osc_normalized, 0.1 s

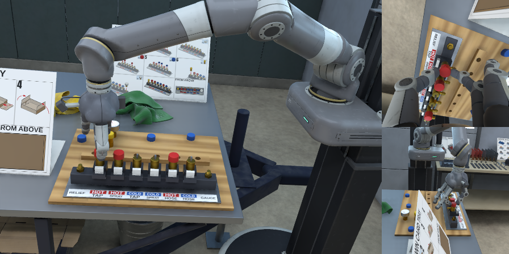R 754 117 132, 0 -2 -100, 16 -99 2, 23, tips 0 -25 175, 30 102 174, 0 21 177, -30 95 177. Camera 699 988 707, -18 -85 -49, -98 15 10

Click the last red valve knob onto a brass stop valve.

[0.001, -0.001, -0.003, 0.000, 0.000, 0.000, 0.90, 0.000, 0.000, 0.000, 0.000, 0.000, 0.000, 0.000, 0.000, 0.000, 0.000, 0.000, 0.000]
